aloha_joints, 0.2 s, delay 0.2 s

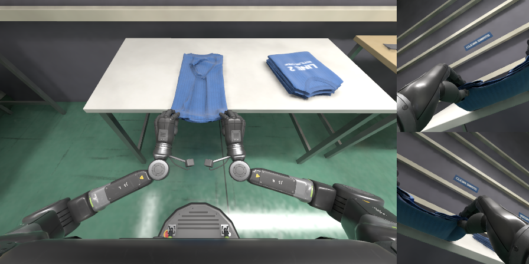R joints 30 39 -73 114 -74 -68 109, 481 -98 86, 92 15 -35, 36 -6 93, 0, tips 16 41 124, 23 52 126, 3 49 126, -12 46 122, -27 49 109. L joints 20 35 -60 114 -78 -57 107, 484 89 87, 92 -17 -35, -36 -5 -93, 0, tips 16 -37 125, 22 -51 126, 4 -50 126, -12 -47 122, -28 -49 109. Torso joints 258. Base. Head 0 52. Camera 100 0 535, 56 0 -83, 0 -100 0
[0.355, 0.603, -1.056, 1.986, -1.366, -0.997, 1.863, 0.00, 0.016, -0.037, 0.125, 0.022, -0.051, 0.126, 0.004, -0.050, 0.126, -0.012, -0.047, 0.122, -0.028, -0.049, 0.109, 0.530, 0.682, -1.281, 1.998, -1.287, -1.186, 1.905, 0.00, 0.016, 0.041, 0.124, 0.023, 0.052, 0.126, 0.003, 0.049, 0.126, -0.012, 0.046, 0.122, -0.027, 0.049, 0.109, 0.258, 0.000, 0.000, 0.000, 0.002, 0.906]

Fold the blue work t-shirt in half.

[0.438, 0.620, -0.979, 2.169, -0.865, -1.016, 1.490, 0.00, 0.021, -0.082, 0.099, 0.018, -0.025, 0.113, 0.005, -0.036, 0.118, -0.012, -0.047, 0.122, -0.028, -0.050, 0.109, 0.613, 0.709, -1.192, 2.183, -0.852, -1.184, 1.620, 0.00, 0.021, 0.083, 0.100, 0.018, 0.025, 0.112, 0.005, 0.035, 0.118, -0.012, 0.047, 0.122, -0.027, 0.050, 0.109, 0.258, 0.000, 0.000, 0.000, 0.002, 0.905]
